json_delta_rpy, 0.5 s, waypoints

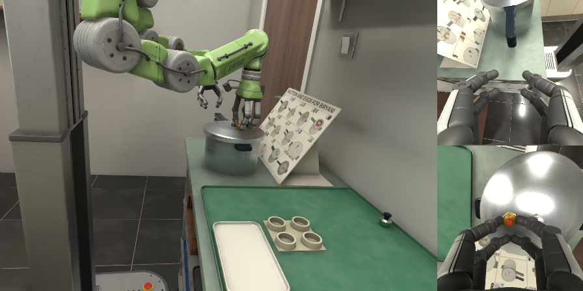R 446 45 167, 0 0 -100, -20 98 0, 19, tips 18 -17 146, 18 17 146, -18 7 143, -18 -7 143. L 403 444 152, 12 -66 -74, -99 -2 -14, 40, tips 18 28 147, 18 -28 147, -18 -28 146, -18 28 146. Base. Camera 163 -843 409, 21 92 -33, 98 -19 10

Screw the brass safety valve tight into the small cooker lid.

{"right": {"position": {"x": -7.3, "y": -17.5, "z": -0.8}, "rotation": {"roll": -0.1, "pitch": 0.0, "yaw": -65.7}, "grip": 0.03, "thumb": {"thumb_x": 0.0, "thumb_y": 14.0, "thumb_z": -5.0}, "index": {"index_x": 0.0, "index_y": -19.0, "index_z": -7.0}, "middle": {"middle_x": 0.0, "middle_y": -7.3, "middle_z": -3.8}, "ring": {"ring_x": 0.0, "ring_y": 7.1, "ring_z": -3.8}}, "left": {"position": {"x": -0.2, "y": -0.8, "z": 0.2}, "index": {"index_x": 0.0, "index_y": 0.2, "index_z": 0.0}, "middle": {"middle_x": 0.0, "middle_y": -0.1, "middle_z": -0.1}, "ring": {"ring_x": 0.0, "ring_y": 0.1, "ring_z": -0.1}}, "base": {"forward": -0.1, "left": 0.0, "turn_left": 0.0}}
